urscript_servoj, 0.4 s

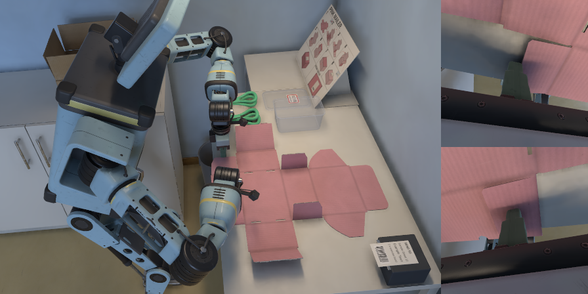R joints 82 39 -89 120 62 -77 75, 358 -107 20, -1 15 -99, 11 -98 -15, 0. L joints 100 43 -110 129 63 -75 99, 329 168 31, 1 1 -100, 12 -99 -1, 0. Torso joints 439. Base. Camera 429 -1000 1172, -7 72 -69, 100 4 -5
servoj([1.4297, 0.6787, -1.5559, 2.0927, 1.0766, -1.3512, 1.3136]) # right
rq_move(255) # right
servoj([1.7468, 0.7463, -1.9272, 2.2471, 1.1004, -1.3041, 1.7207]) # left
rq_move(255) # left
set_torso([0.439])
set_base([0.000, 0.000, 0.0000])

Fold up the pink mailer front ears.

servoj([1.4226, 0.6765, -1.5605, 2.0817, 1.0685, -1.3401, 1.3088]) # right
rq_move(254) # right
servoj([1.8157, 0.6815, -1.8580, 2.2731, 1.2084, -1.3268, 1.7727]) # left
rq_move(254) # left
set_torso([0.438])
set_base([0.000, 0.000, -0.0004])
